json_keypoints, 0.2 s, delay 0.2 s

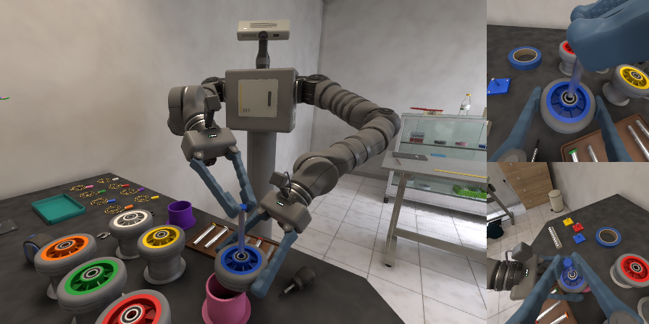R 760 149 206, 44 63 -65, 82 -57 0, 16. L 764 149 80, 67 -47 -58, -57 -82 0, 101. Camera 1082 260 386, -91 -30 -29, -32 95 0
{"right": {"points": [707.5, 74.1, 283.1, 745.1, 159.6, 205.7, 774.7, 139.0, 205.7]}, "left": {"points": [683.9, 205.6, 149.2, 729.3, 99.4, 80.3, 799.0, 198.7, 80.0]}}

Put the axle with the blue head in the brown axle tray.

{"right": {"points": [705.5, 73.7, 291.5, 750.7, 153.6, 213.6, 766.9, 141.8, 213.5]}, "left": {"points": [683.8, 205.7, 149.8, 731.9, 103.3, 80.9, 796.2, 195.0, 80.7]}}
